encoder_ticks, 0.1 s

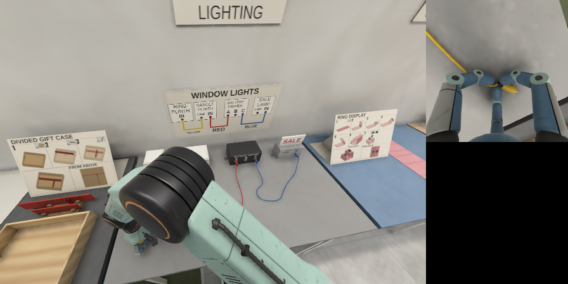R joints -56 45 95 -8 39 -49, 260 440 0, -6 -3 -100, -35 94 0, 12, tips 0 -14 132, 12 7 133, -12 7 132. Torso joints 270. Base. Head -9 43. Camera 55 197 704, 72 -12 -68, -16 -99 0
1416,2555,3134,1962,2490,1487,12,0,-14,132,12,7,133,-12,7,132,270,0,0,2048,1942,2536

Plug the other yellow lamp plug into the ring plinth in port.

1407,2542,3167,1920,2440,1537,7,0,-12,132,9,6,132,-9,6,132,270,0,0,2048,1941,2536
